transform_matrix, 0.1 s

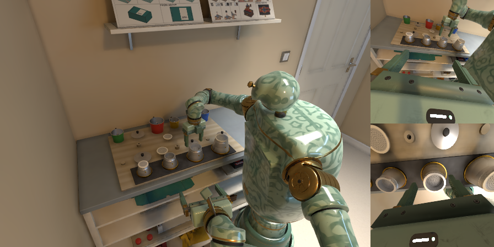R 369 -241 974, 0 0 -100, -88 -47 0, 78. L 401 181 1089, 16 -94 -32, -98 -17 2, 110. Base. Camera 487 629 1637, -7 -84 -53, -100 8 0
right matrix: 0.473 -0.881 -0.002 0.369 -0.881 -0.473 0.002 -0.241 -0.002 0.001 -1.000 0.974; gripper: 0.078
left matrix: 0.075 -0.984 0.159 0.401 -0.308 -0.174 -0.935 0.181 0.948 0.022 -0.316 1.089; gripper: 0.110
base: 0.000 0.000 0.000

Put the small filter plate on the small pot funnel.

right matrix: 0.473 -0.881 0.001 0.395 -0.881 -0.473 -0.001 -0.275 0.001 0.000 -1.000 0.973; gripper: 0.075
left matrix: 0.075 -0.984 0.159 0.401 -0.308 -0.174 -0.935 0.181 0.949 0.021 -0.316 1.089
